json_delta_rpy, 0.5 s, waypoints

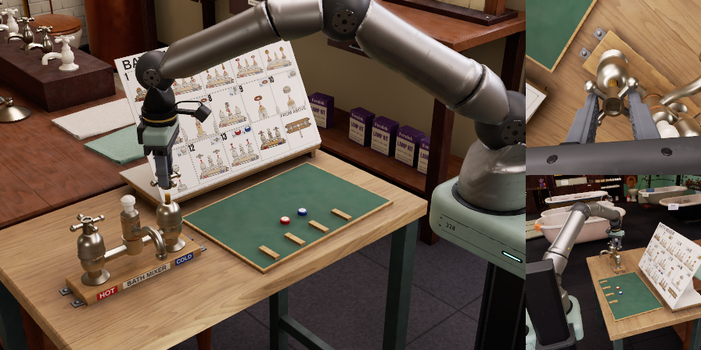R 533 -438 1009, -1 0 -100, 71 70 0, 30. Base. Camera 1186 677 1680, -56 -69 -47, -77 64 -1

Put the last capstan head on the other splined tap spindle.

{"arm": {"position": {"x": -0.2, "y": -0.1, "z": -4.7}, "rotation": {"roll": 0.0, "pitch": -0.1, "yaw": 0.0}, "grip": 0.19}, "base": {"forward": -0.2, "left": 0.0, "turn_left": 0.0}}
